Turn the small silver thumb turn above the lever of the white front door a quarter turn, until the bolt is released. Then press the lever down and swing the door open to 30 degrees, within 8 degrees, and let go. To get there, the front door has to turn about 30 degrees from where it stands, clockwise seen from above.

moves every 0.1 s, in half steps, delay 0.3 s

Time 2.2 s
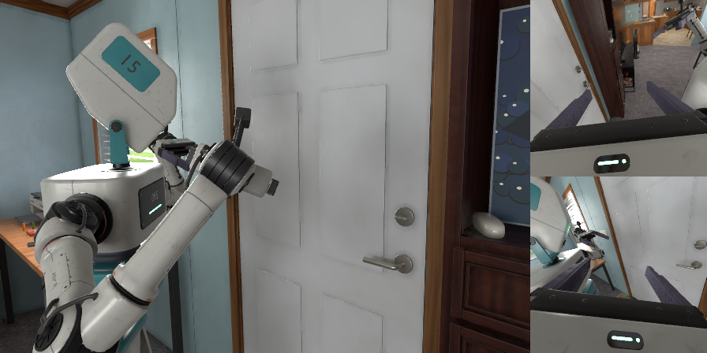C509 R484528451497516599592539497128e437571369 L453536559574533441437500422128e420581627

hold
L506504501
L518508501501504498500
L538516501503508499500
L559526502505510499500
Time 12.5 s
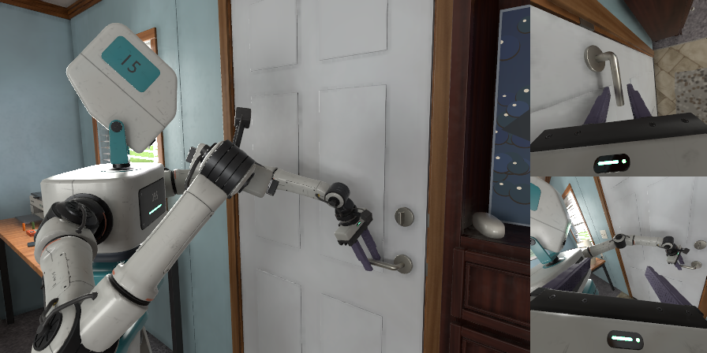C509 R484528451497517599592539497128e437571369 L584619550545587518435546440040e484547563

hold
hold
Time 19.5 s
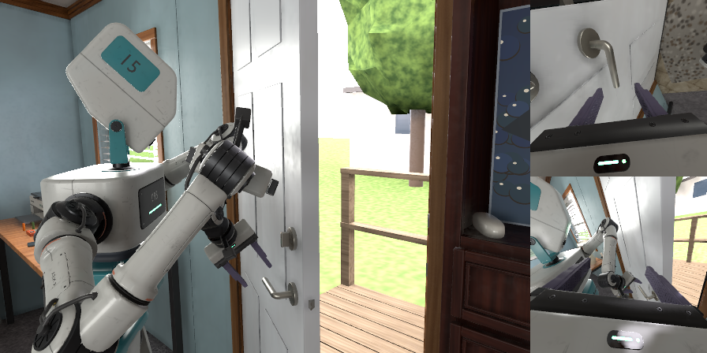C509 R484528451496516599592539497128e437571369 L489606512541576550419556480087e473515541

hold
hold
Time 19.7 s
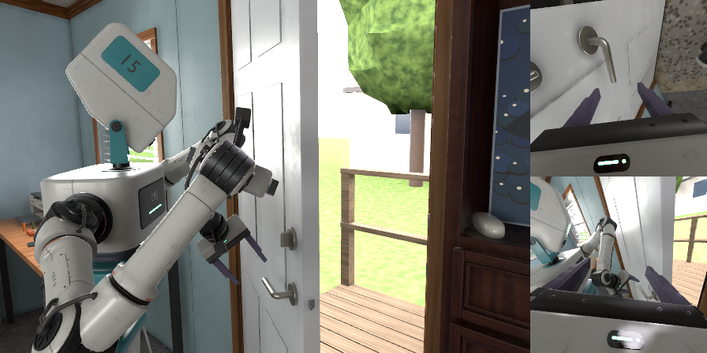C509 R484528451496516599592539497128e437571369 L486604512541576550419556480087e473514541

hold
hold
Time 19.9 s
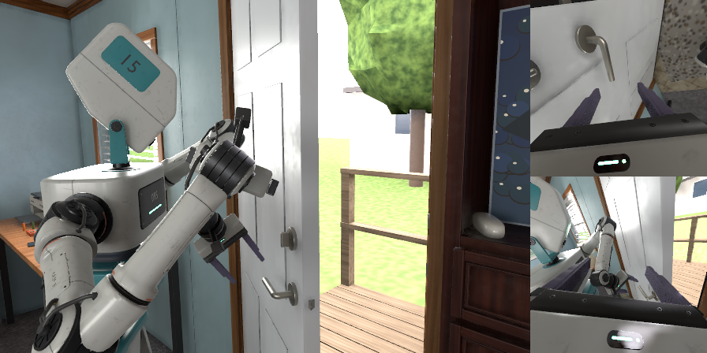C509 R484528451496516599592539497128e437571369 L486604511541576550419556480087e472514540

hold
hold
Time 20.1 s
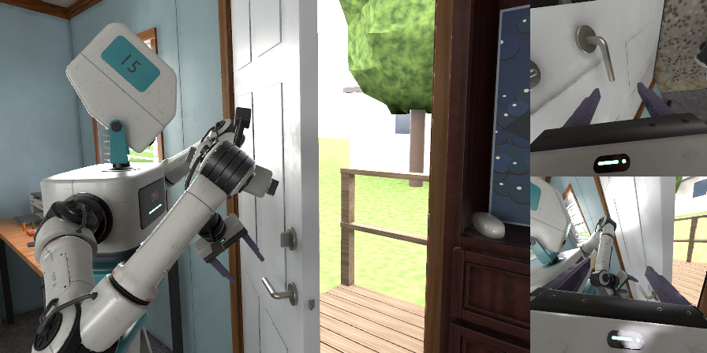C509 R484528451496516599592539497128e437571369 L486604511540576550419556480087e473514540

hold
hold
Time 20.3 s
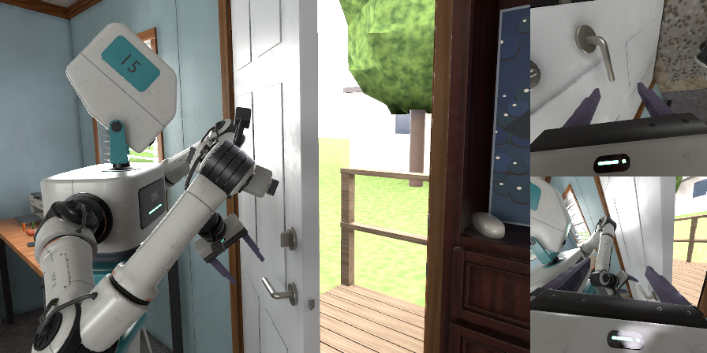C509 R484528451497516599592539497128e437571369 L486604512540576550419556480087e473514540

hold
hold
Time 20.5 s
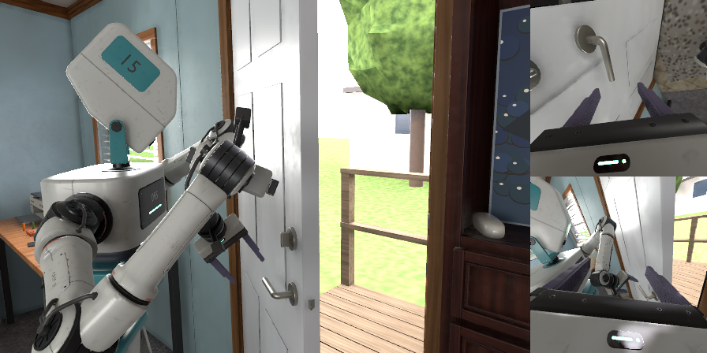C509 R484528451497516599592539497128e437571369 L486604511540576550419556480087e473514540

hold
hold
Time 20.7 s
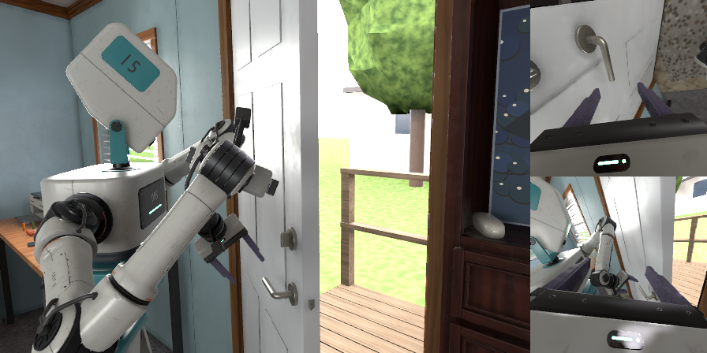C509 R484528451497516599592539497128e437571369 L486604511540576550419556480087e473514540

done
